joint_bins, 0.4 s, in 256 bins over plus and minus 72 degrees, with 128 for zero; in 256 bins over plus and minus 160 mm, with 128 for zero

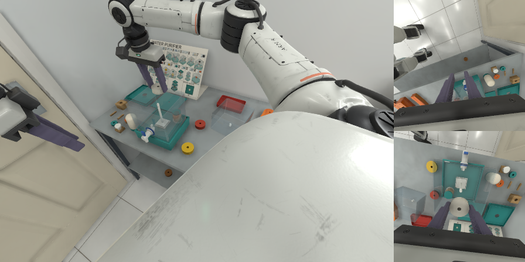R joints 103 38 -100 66 88 -95 100, 591 -349 249, 6 -20 -98, 96 28 0, 56. L joints 83 10 -63 72 83 -99 -29, 526 -13 260, 0 -26 -97, 100 3 0, 30. Torso joints 383. Base. Head -49 49. Camera 122 -59 570, 44 -50 -75, -75 -66 0

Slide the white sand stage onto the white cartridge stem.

126 128 128 132 128 129 132 100 128 128 128 128 128 128 128 60 128 128 128 128 128 128
